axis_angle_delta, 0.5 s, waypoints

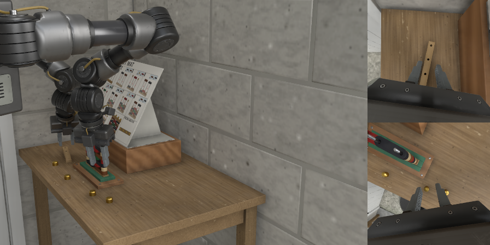R 387 -179 105, 22 5 -97, 26 -97 0, 34. L 577 171 57, 29 37 -88, 79 -62 0, 34. Camera -583 -1118 589, 81 53 -26, 54 -84 -1

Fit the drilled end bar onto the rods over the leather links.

right position: -3.5 -6.5 -5.0; rotation: -0.18 0.30 0.94 37.6
left position: -0.1 0.1 0.0; rotation: -0.95 -0.24 0.19 0.1
